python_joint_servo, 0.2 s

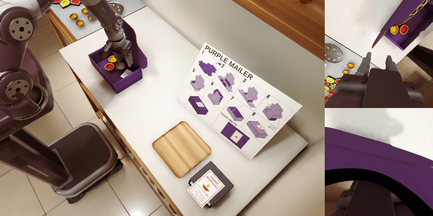R joints -16 38 28 90 -5 20 -6, 460 -83 135, 7 -1 -100, 43 -90 4, 49. L joints 1 30 25 87 9 37 -70, 488 175 215, 1 -10 -100, -88 -47 4, 44. Torso joints 812. Base. Camera 167 -734 917, 30 39 -87, 78 -62 -1
right.servo_j([-0.273, 0.661, 0.490, 1.579, -0.085, 0.345, -0.098])
right.gripper.move(0.049)
left.servo_j([0.016, 0.531, 0.442, 1.515, 0.162, 0.648, -1.228])
left.gripper.move(0.044)
torso.move(0.812)
base.move(0.000, 0.000, 0.000)

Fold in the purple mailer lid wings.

right.servo_j([-0.215, 0.599, 0.475, 1.630, 0.005, 0.375, -0.406])
left.servo_j([0.011, 0.542, 0.433, 1.494, 0.169, 0.669, -1.304])
